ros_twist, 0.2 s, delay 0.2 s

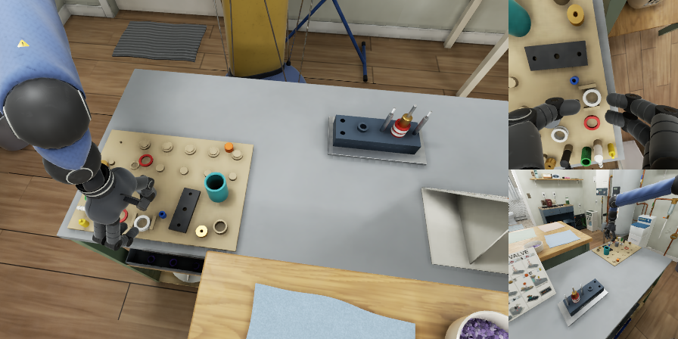R 917 -570 56, 1 0 -100, 79 -61 1, 38, tips 0 -31 158, 15 29 160, -15 30 160. Base. Camera 1214 -357 704, -47 11 -88, 26 96 -2

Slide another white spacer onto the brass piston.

twist: {linear: {x: -0.004, y: -0.006, z: -0.072}, angular: {x: -0.02, y: 0.01, z: -0.08}}
gripper: {position: 0.038}
thumb: {thumb_x: 0.000, thumb_y: 0.000, thumb_z: 0.000}
index: {index_x: 0.000, index_y: 0.000, index_z: 0.000}
middle: {middle_x: 0.000, middle_y: 0.000, middle_z: 0.000}
cmd_vel: {linear: {x: 0.000, y: 0.000}, angular: {z: 0.00}}
